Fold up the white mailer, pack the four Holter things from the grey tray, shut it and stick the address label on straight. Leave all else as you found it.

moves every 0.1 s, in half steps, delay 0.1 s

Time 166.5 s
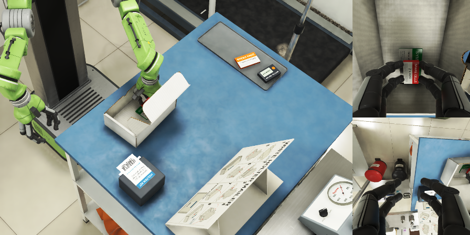C557 R421837446532594486561490578040t518472646i518528647m482528647r482472647e392802528 L502884507500600501422499563029t519522646i518477646m482478646r482523646e476811579

hold
hold
hold
hold
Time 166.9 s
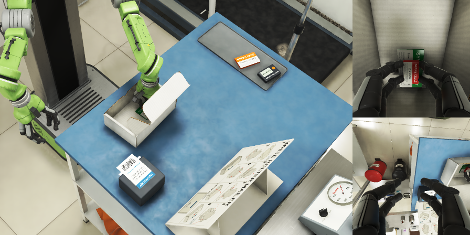C557 R420838445533594486561490578040t518472646i518528647m482528647r482472647e392802528 L502887507500600500422500563029t519522646i518477646m482478646r482523646e476812579

hold
L502498504
L503498505
hold
hold
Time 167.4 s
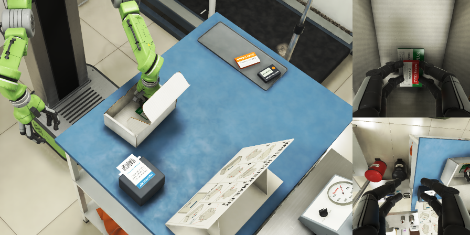C557 R421838445533594486561490578040t518472646i518528647m482528647r482472647e392802528 L503887508500600500422500563029t519522646i518477646m482478646r482523646e476812579

hold
Lt500495498i500507498m500506498r500494498
Lt500501500i500501500m500501500r500499500
Li500499500m500499500r500501500
Lt500501500i500498500m500498500r500501500
Lt500502500i500498500m500498500r500502500
Lt500503500i500497500m500497500r500503500
Lt500508500i500492500m500491500r500509500
Lt500513500i500487500m500486500r500514500
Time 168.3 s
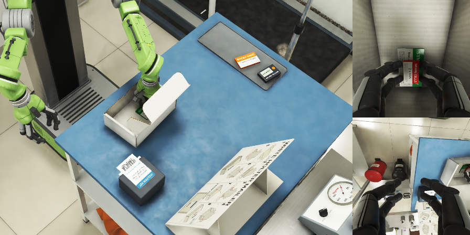C557 R421838446533594486561490578040t518472646i518528647m482528647r482472647e392802528 L503887508500600500422500563037t519526647i518473647m482474647r482527646e476812580

Lt500513500i500487500m500486500r500514500
Lt500509500m500490500r500509500
Lr500504500
Lm500498500
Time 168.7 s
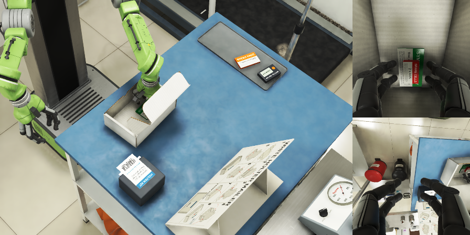C557 R421838446533594486561490578040t518472646i518528647m482528647r482472647e392802528 L503887508500600500422500563064t519540647i518460647m482460647r482540647e476812580

L499488503
L499468503
L499444503
L499428503
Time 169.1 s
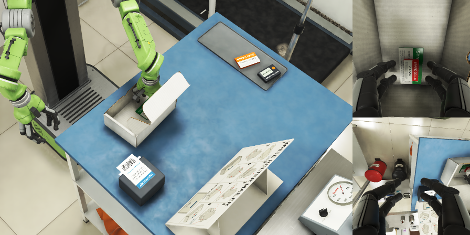C557 R421838445532594486561490578040t518472646i518528647m482528647r482472647e392802528 L503883507500600499422501563065t519541647i518459647m482459647r482541647e476811580

L503424514499500498500
L509430536498500496500
L521450566495500494500
L534474593493500490500
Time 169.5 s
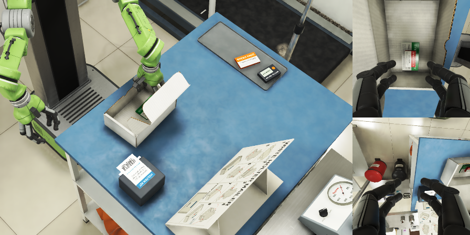C557 R420838445533594486561490578040t518472646i518528647m482528647r482472647e392802528 L504868512502600498422503563065t519541647i518459647m482459647r482541647e475809584

L551492609492500488500
L564496609494502492500
L577492598497506495500
L583484584501510497500
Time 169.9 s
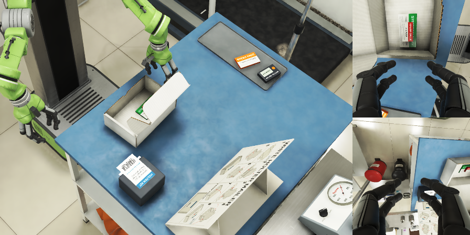C557 R420837446533594486561490578040t518472646i518528647m482528647r482472647e392802528 L515866532509599491423512563065t519541647i518459647m482459647r482541647e472816602

L590474570504516500500
L593466559508522503500
L595460554508528503500
L595458554506530504500
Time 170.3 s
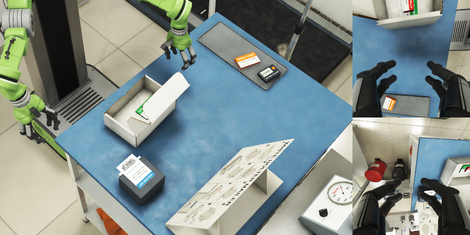C557 R421838445533594486561490578040t518472646i518528647m482528647r482472647e392802527 L533860545507600493432510573065t519541647i518459647m482459647r482541647e477815607

L595456554507528505500
L594456552507528505500
L594456552508528503500
L594456552508530503500
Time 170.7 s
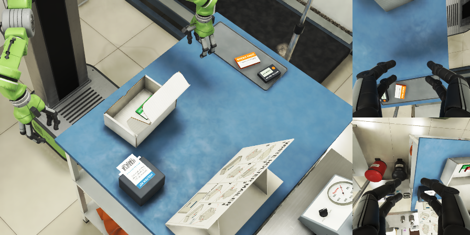C557 R421837446533594486561490578040t518472646i518528647m482528647r482472647e392802528 L552852556502600497448504586065t519541647i518459647m482459647r482541647e490808605

L573464540506524504500
L537480522
hold
hold
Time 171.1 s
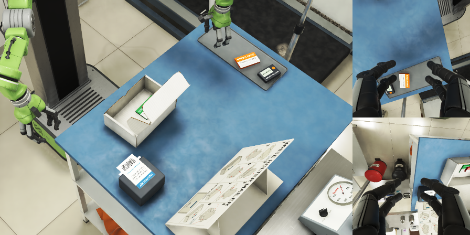C557 R421837446532594486561490578040t518472646i518528647m482528647r482472647e392802528 L565846563499600500460499592065t519541647i518459647m482459647r482541647e501800603

hold
hold
hold
L499500498
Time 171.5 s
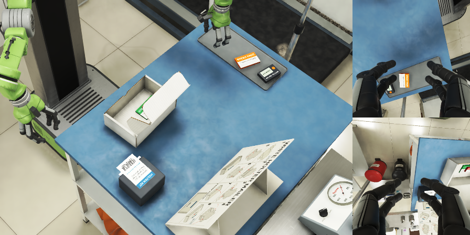C557 R420837446533594486561490578040t518472646i518528647m482528647r482472647e392802528 L564846563500600500460500592065t519541647i518459647m482459647r482541647e501801603

hold
L498500501
hold
hold
B502503500
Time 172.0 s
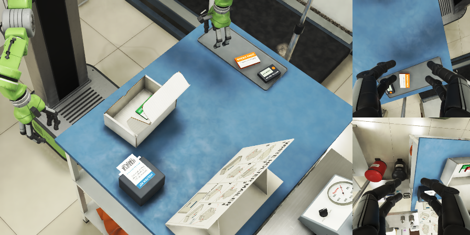C557 R421837446532594486561490578040t518472646i518528647m482528647r482472647e392802528 L564846562500600500460500592065t519541647i518459647m482459647r482541647e501801603

B510511501
B520524502
B529535503
B535543504
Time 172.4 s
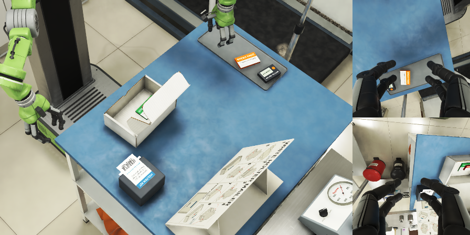C557 R427838446533593486561490579040t518472646i518528647m482528647r482472647e398802528 L570845563501600500460500592065t519541647i518459647m482459647r482541647e507801604

B538546504
B537544504
B532538503
B524528502
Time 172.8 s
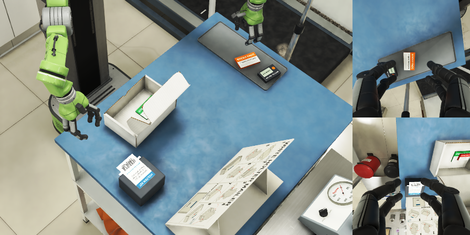C557 R456837450532594486560491579040t518472646i518528647m482528647r482472647e422802531 L598848569499600500459500591065t519541647i518459647m482459647r482541647e530801608

B514516501
hold
hold
hold
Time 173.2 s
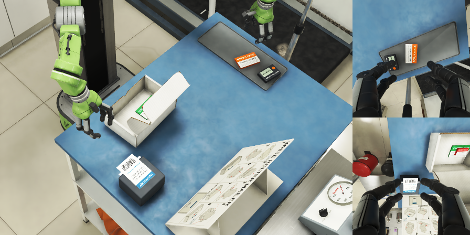C557 R463837451532594486560491579040t518472646i518528647m482528647r482472647e433802533 L604847571499600500458500591065t519541647i518459647m482459647r482541647e539801610

hold
hold
hold
hold
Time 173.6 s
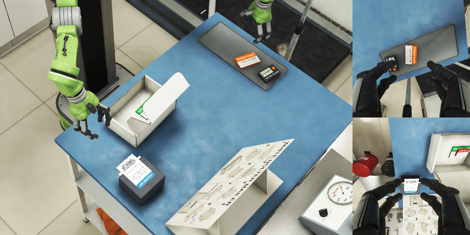C557 R462838451533594487560490580040t518472646i518528647m482528647r482472647e432802532 L603846570500600500458500591065t519541647i518459647m482459647r482541647e540801610

hold
hold
hold
hold
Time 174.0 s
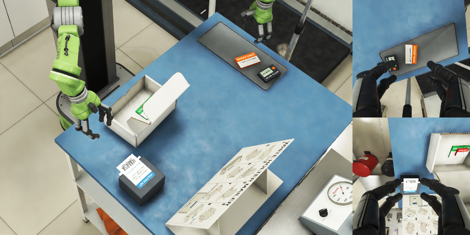C557 R462837451533594487560490580040t518472646i518528647m482528647r482472647e433802533 L604846570500600500458500591065t519541647i518459647m482459647r482541647e540801610

R501508502e501508497 L501508502e504508498
R503522501e501522497 L501522502e504522498
R501538502e501538497 L499540503e502538499
R499548503e500548500 L499550503e502546499
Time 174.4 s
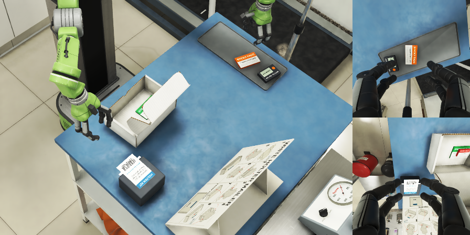C557 R462841451533594487560490580040t518472646i518528647m482528647r482472647e433804533 L604849570500600500458500591065t519541647i518459647m482459647r482541647e540803610

R497554504e500552500 L499556503e502552499
R497552504e500552500 L499552503e502552499
R499548503e501550497 L498548501e502550499
R499546503e501548497 L498546501e502548499
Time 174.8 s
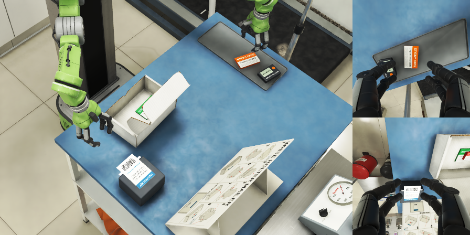C557 R462852451533594487560490579040t518472646i518528647m482528647r482472647e432814533 L604861570500600500458500591065t519541647i518459647m482459647r482541647e540813610

R501544502e501546497 L498546501e502546499
R498542501e501544497 L499544503e502544499
R498538501e501542497 L499538503e502542499
R499528503e500536496 L499526503e504534498
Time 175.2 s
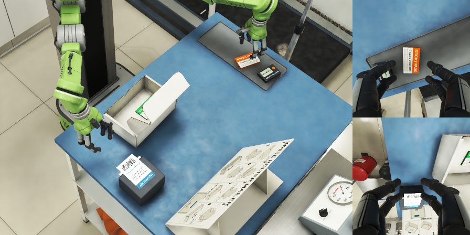C557 R462861451533594487560490580040t518472646i518528647m482528647r482472647e432824533 L604870570500600500458500591065t519541647i518459647m482459647r482541647e540823610

L498512501
hold
hold
hold
